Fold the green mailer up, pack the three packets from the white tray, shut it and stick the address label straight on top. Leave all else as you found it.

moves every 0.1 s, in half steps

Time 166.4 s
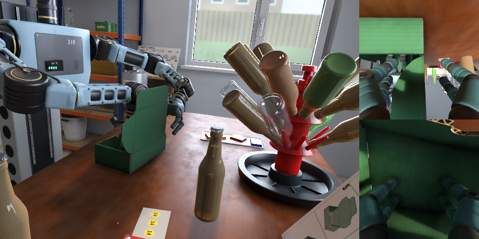C517 R467592444500600500524500597075t519455631i519546631m481546631r481454631e408531395 L490571466465557426590499457072t519545630i519457630m481442631r481546630e468522567

R490478498500498500500t500502500 L483486572m500512500
R481434499500496500500t500502500 L467488567
R475390500500494500500t500500501 L453490561m500506499
R467372497501490497500t500498500i500501500 L444490561
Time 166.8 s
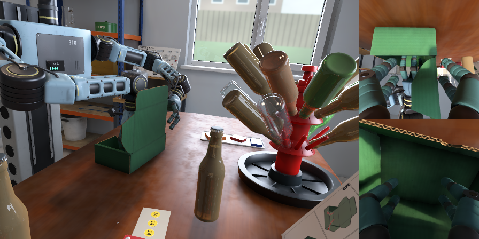C517 R465582444500600500522500598073t519456631i519545631m481545631r481455632e408528393 L485569477465557426591500458076t519546632i519454631m481453631r481546631e463518577

R456400467512476489500r500500499 L441492560m500501500
R444442432525460478500 L444492556504498503500
R436476403535448468500e353498378 L446494535520484508500
R431490389540442464500 L447492512538468512500
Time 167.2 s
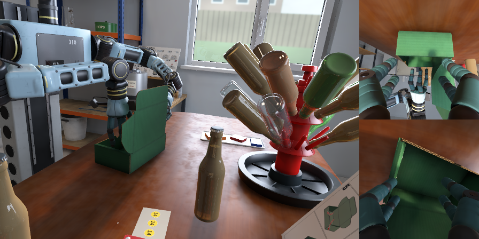C517 R456572434511598515499485599075t519454631i519546631m481545631r481455631e396525379 L477568485468560427592503462076t519546632i519454631m481454631r481546631e455514587

R430494387541440463500 L450492495553456515500
R431496389539438462500 L453492488558450517500
R443496399534440457500 L454492486559448519500
R454498411530440453500 L456492485559446519500
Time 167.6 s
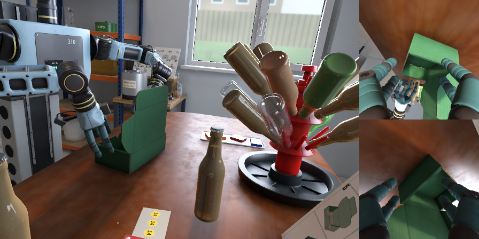C517 R446571418523588541462469587076t519454631i519546631m481545631r481455631e366524366 L469567484478579443598520491076t519546632i519454631m481454631r481546631e455512587

R467500427524442447500 L459494481559444519500
R478502440520444442500 L462496475560442516500
R487502448516446440500 L468500456557440511500
R494502454515448438500 L478504435554436504500
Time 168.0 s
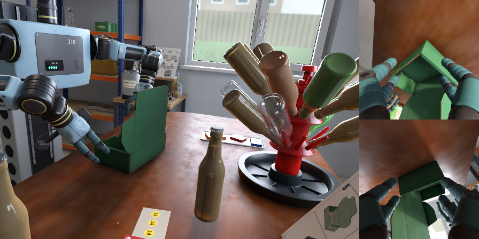C517 R443571408532574560429477566076t519454631i519546631m481545631r481455631e351522365 L463567479486593466592525530076t519546632i519454631m481454631r481546631e464512577

R509504452515448438500 L485508415551434498500e581496339
R529504447512450442500 L492512403549432495500e568490318
R561504444509464457500 L499516394545434492500
R592500443504480473500 L512522392543438491500
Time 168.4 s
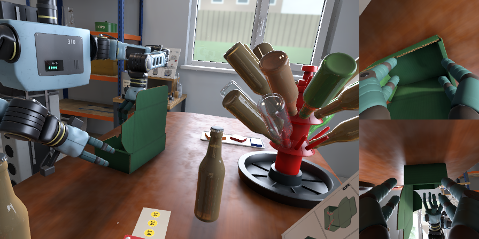C517 R449571399535559573411497545076t519454631i519546631m481545631r481455631e352526366 L463570464497599490574509566076t519546632i519454631m481454631r481546631e476511549

R614500445502492487500 L534536401530456493500
R624498449 L554556418
R628498465 L549584447
R623496486 L531608473
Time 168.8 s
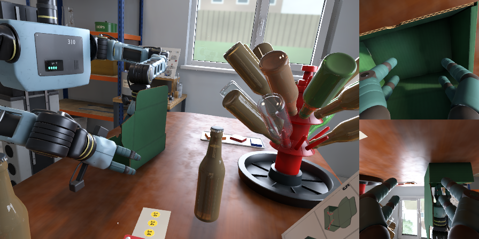C517 R469571391535556575409499542076t519454631i519546631m481545631r481455631e373531370 L470580451499600501564499577076t519546632i519454631m481454631r481546631e476513527

R597498526 L512608494
R567498555 L503592501497500499500
R535498554 L497560504
R514496536
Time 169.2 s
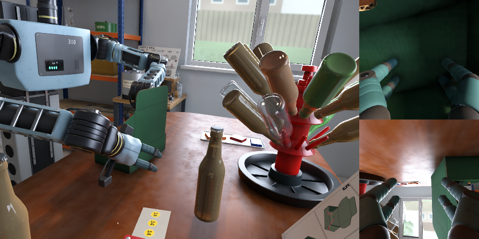C517 R479571396535557575410499543076t519454631i519546631m481545631r481455631e386532376 L471592450500600500564500577076t519547631i519454631m481454631r481546631e474520525

Li500502500m500502500r500498500
Lt500494500i500509500m500510500r500490500
Lt500489500i500516500m500516500r500483500
Lt500488500i500516500m500516500
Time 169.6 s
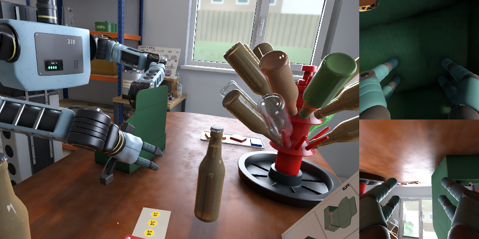C517 R480571398535557574410500543076t519454631i519546631m481545631r481455631e386532376 L471592450500600500563500577070t518544631i519458631m481458631r481542631e474520525

Lt500491500i500511500m500511500r500488500
Lt500497500i500505500m500504500r500495500
R504500503 Lt500501500i500501500m500499500r500499500
Lt500502500i500498500m500497500r500502500
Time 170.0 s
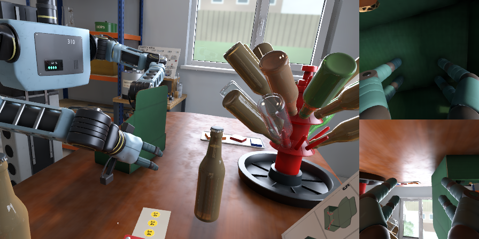C517 R480571398535557574410500543076t519454631i519546631m481545631r481455631e387532376 L471592450500600500563500577062t518540631i519462631m481463631r481538631e474520525

Lt500503501i500497501m500496501r500503501
Lt500504501i500496501m500495501r500504501
Li500495501m500494501r500505501
hold
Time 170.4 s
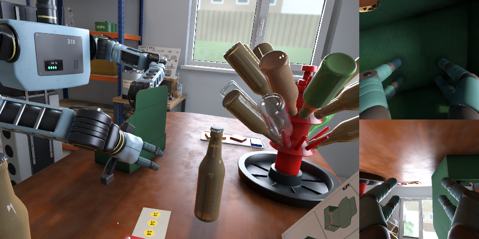C517 R480571398535557574410500543076t519454631i519546631m481545631r481455631e387532376 L471592450500600500563500577062t518540631i519462631m481463631r481538631e474520525

Lt500505500m500493500r500506500
R488498504t500505494i500495495m500495494r500506493 Li500494500
R462498509500498500500 L500520504
R443500516500496500500t500506491i500494491m500494491r500506491
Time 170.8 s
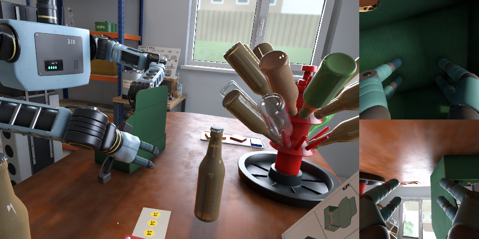C517 R477571399535557574410500543067t519459626i519542627m481541627r481460626e385532375 L471592450500600500563500577062t518540631i519462631m481460631r481539631e474520524

R437504526t500505491i500495491m500495491r500505491 L501520506
R444506536t500506493i500495492m500495492r500505493
R456508545t500506493i500494493m500495493r500506493
R465510554t500507494i500493494m500495494r500507494 Lr500504500
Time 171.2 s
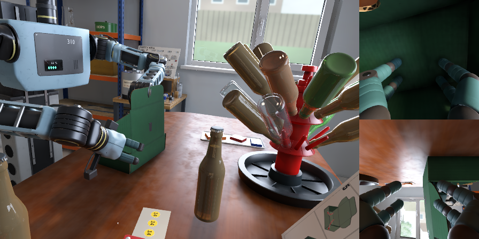C517 R468572404535557574409500542053t519466617i519535618m481532617r481466617e374533371 L471592450500600500564500577063t518541631i519462631m481460631r481540631e474520524

R474508559t500506494i500493494m500495494r500507494 Lm500496501
R484506560t500505495i500494494m500496495r500506495
R493504560t500504496i500495495m500497496r500504496
R502502555m500498497r500503497
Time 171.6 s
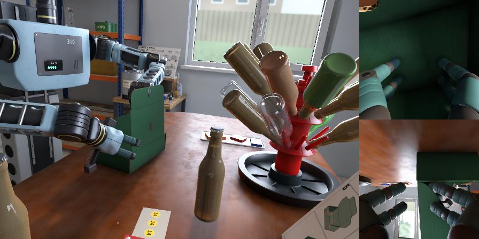C517 R465573413534557575409500541038t519474611i519528612m481526610r481473611e371534371 L471592450500600500563500577065t518541631i519459631m481460631r481543631e474520525

R511502551t500503498i500497497m500497498r500503497
R516502544t500504499i500497498m500496500r500503498
R520502539t500504499i500497498m500495500r500504498
R521502532t500505500i500496499r500504500
